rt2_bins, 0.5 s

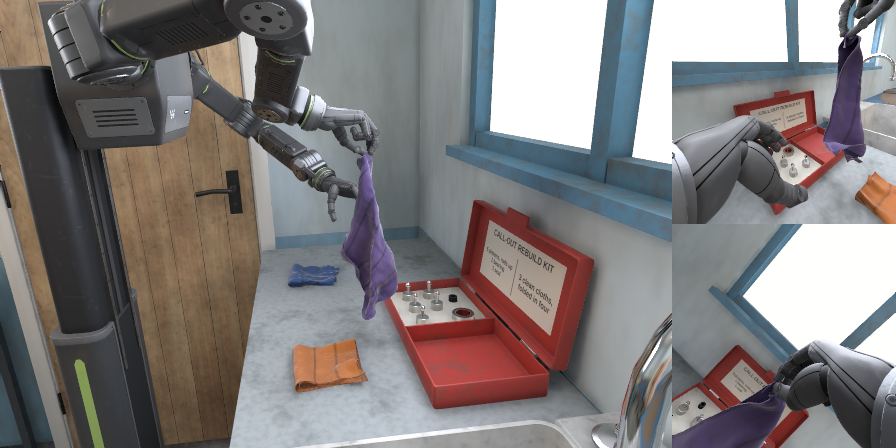R 481 -71 399, 46 7 -88, 87 13 47, 0, tips 14 38 102, 19 49 104, 5 48 104, -9 36 47, -18 35 43. L 458 95 233, -1 -68 -73, -93 28 -24, 56, tips 13 -5 104, 17 -74 105, 3 -74 105, -11 -74 102, -23 -74 91. Base. Camera 348 -926 514, 8 96 -28, 99 -9 -5

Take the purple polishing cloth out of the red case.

0 128 128 128 128 128 128 255 128 128 128 128 128 128 128 128 128 128 128 128 128 128 128 142 110 140 96 164 127 79 128 128 128 128 128 128 128 128 128 128 128 128 128 128 128 128 128 128
